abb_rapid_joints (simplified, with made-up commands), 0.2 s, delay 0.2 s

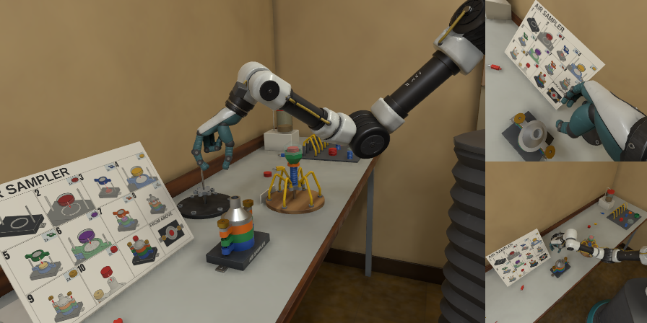R joints 31 28 93 14 -88 32, 561 -426 221, 7 11 -99, 85 -53 0, 35, tips 15 21 124, 24 72 125, 6 72 125, -10 40 66, -21 39 59. Torso joints 401. Base. Camera 796 371 461, -35 -90 -28, -92 38 -7
MoveAbsJ [31.1,27.7,93.1,14.1,-88.0,32.3], v10, fine, tool0;
g_MoveTo 35.5;
Set_thumb [15.1,21.2,124.3];
Set_index [23.5,71.6,125.2];
Set_middle [6.0,71.9,125.0];
Set_ring [-9.9,40.1,65.6];
Set_little [-21.3,39.4,59.3];
Set_torso [401.5];
Set_base [0.0,0.0,0.0];

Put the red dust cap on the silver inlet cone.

MoveAbsJ [27.2,41.9,87.3,22.3,-79.5,48.1], v300, fine, tool0;
g_MoveTo 35.7;
Set_thumb [15.0,21.1,124.3];
Set_index [23.3,72.3,125.3];
Set_middle [5.9,72.1,125.2];
Set_ring [-9.9,40.2,65.5];
Set_little [-21.6,39.4,59.1];
Set_base [0.0,0.1,0.0];
